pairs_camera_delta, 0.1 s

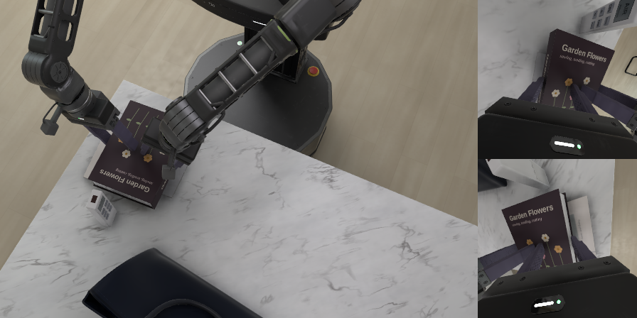R -271 -40 1142, 32 49 81, -87 -18 46, 65. L -175 -6 1130, -32 25 91, -88 -45 -18, 65. Camera 1122, 0 -39 -92

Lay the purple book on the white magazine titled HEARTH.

R: position x=-19 y=+0 z=+4 rotation rx=-0.7 ry=+0.7 rz=-2.2 grip=-4 | L: position x=-37 y=-10 z=+6 rotation rx=+0.5 ry=-2.1 rz=-0.8 grip=-4
